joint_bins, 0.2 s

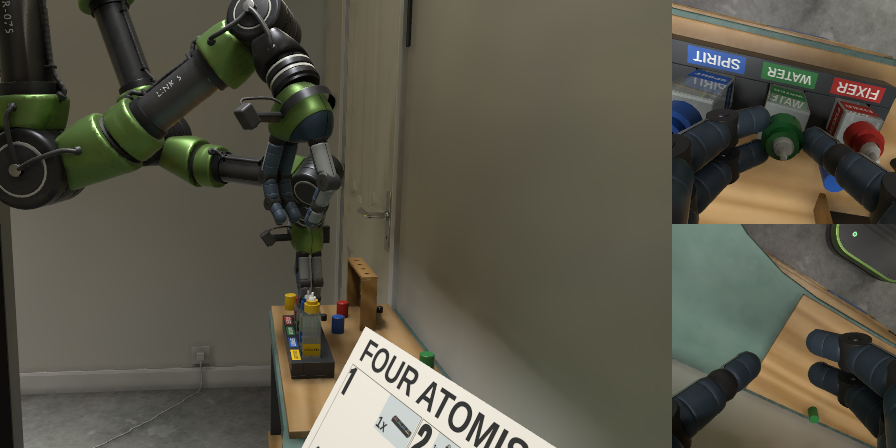R joints 11 -4 132 -27 -96 -147, 421 -340 1139, 0 0 -100, -57 82 0, 28, tips 0 -23 145, 12 22 146, -12 22 147. L joints -34 16 71 -32 -112 -55, 471 23 928, 0 0 -100, -11 99 0, 18, tips 0 19 145, 12 -17 147, -12 -16 146. Torso joints 815. Base. Camera 346 -1087 1251, 16 97 -16, 99 -15 3

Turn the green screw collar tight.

128 128 128 128 128 128 57 128 128 128 128 128 128 128 128 128 125 123 134 118 141 104 7 128 128 128 128 129 128 128 128 128 128 128 128 128
